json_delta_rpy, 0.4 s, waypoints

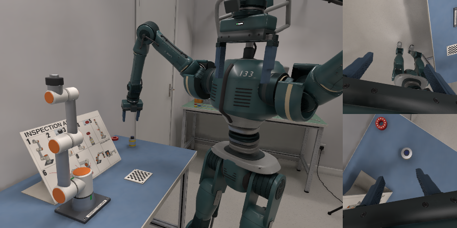R 217 -595 1007, -7 -34 -94, -97 24 -1, 67. L 351 193 1322, 0 0 -100, 0 -100 0, 110. Base. Camera 778 482 1348, -61 -76 -25, -79 62 4

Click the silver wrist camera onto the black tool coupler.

{"right": {"position": {"x": -42.0, "y": -54.2, "z": -131.7}, "rotation": {"roll": -4.6, "pitch": 1.6, "yaw": 3.9}}, "left": {"position": {"x": -0.1, "y": -0.3, "z": 0.1}, "rotation": {"roll": 0.1, "pitch": 0.0, "yaw": 0.0}}}
